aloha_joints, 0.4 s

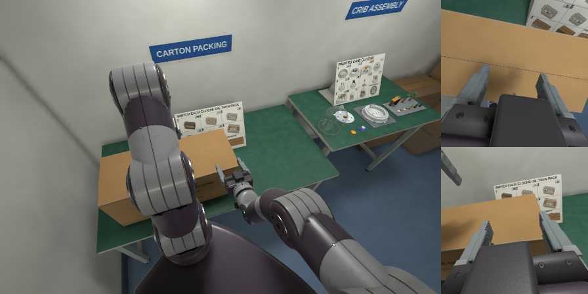R joints -56 25 74 64 1 -62 0, 369 261 393, 56 80 -21, 82 -58 0, 80. L joints 53 9 41 94 0 18 0, 316 531 428, 18 25 -95, 80 -60 0, 80. Torso joints 907. Base. Head 35 52. Camera 3 46 1056, 50 35 -79, 57 -82 0
[0.928, 0.159, 0.721, 1.638, -0.006, 0.306, 0.001, 0.85, -0.977, 0.444, 1.297, 1.125, 0.023, -1.083, -0.008, 0.85, 0.907, 0.000, 0.000, 0.000, 0.609, 0.909]

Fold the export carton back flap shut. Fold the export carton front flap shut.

done
